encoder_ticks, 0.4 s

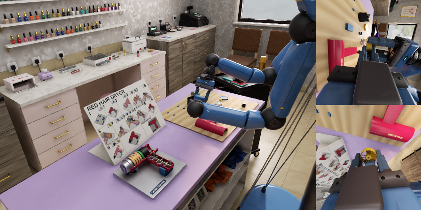R joints -35 27 87 17 -96 107, 507 157 163, 7 39 -92, -92 -33 -21, 46. L joints 25 1 98 71 -94 -4, 498 179 165, 39 -86 -33, -6 -38 92, 14. Torso joints 762. Base. Camera -43 1165 730, 57 -68 -46, -78 -63 -4
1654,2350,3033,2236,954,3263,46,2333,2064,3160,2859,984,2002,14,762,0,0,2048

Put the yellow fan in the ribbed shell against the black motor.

1653,2349,3035,2237,954,3264,60,2333,2064,3160,2858,984,2003,0,762,0,0,2048
